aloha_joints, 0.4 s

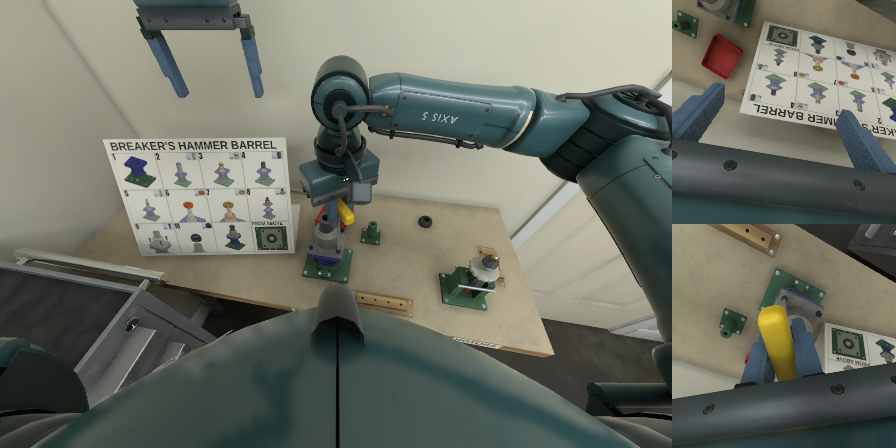R joints 91 17 -83 105 -87 97 -121, 384 -4 232, 0 0 -100, -48 88 -1, 17. L joints 130 30 -113 77 -57 97 -138, 499 185 407, 0 0 -100, 0 100 0, 110. Torso joints 400. Base. Head 0 50. Camera 106 0 544, 64 0 -77, 0 -100 0
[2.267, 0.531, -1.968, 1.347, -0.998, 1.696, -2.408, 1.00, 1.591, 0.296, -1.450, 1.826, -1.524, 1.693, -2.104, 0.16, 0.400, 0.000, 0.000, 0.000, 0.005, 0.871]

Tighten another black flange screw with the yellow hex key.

[2.267, 0.532, -1.968, 1.348, -0.998, 1.696, -2.408, 1.00, 1.584, 0.297, -1.439, 1.821, -1.525, 1.705, -2.617, 0.00, 0.400, 0.000, 0.000, 0.000, 0.004, 0.869]
